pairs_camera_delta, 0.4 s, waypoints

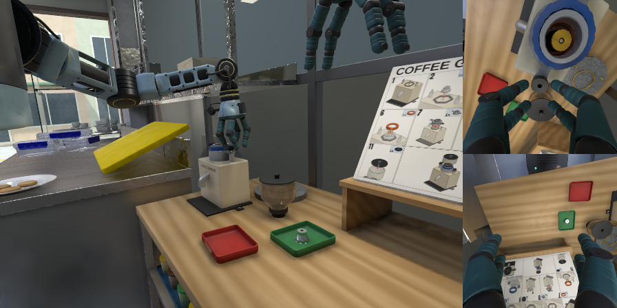R 171 -147 379, 6 98 18, -36 -15 92, 112, tips 19 -66 131, 19 66 131, -19 66 131, -19 -66 131. L 13 -30 804, 13 98 13, 58 -18 79, 32, tips 19 24 131, 19 -24 131, -19 -22 131, -19 21 130. Base. Camera 324, -6 -98 -18

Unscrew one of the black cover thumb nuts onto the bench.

R: position x=+0 y=+0 z=+0 rotation rx=+0.0 ry=+0.0 rz=-0.1 | L: position x=-10 y=+1 z=-7 rotation rx=+2.3 ry=+38.8 rz=+7.2 grip=-1 thumb thumb_x=+0 thumb_y=+0 thumb_z=+0 index index_x=+0 index_y=+0 index_z=+0 middle middle_x=+0 middle_y=-1 middle_z=+0 ring ring_x=+0 ring_y=+2 ring_z=+1 | base forward=+0 left=+0 turn_left=+0.0
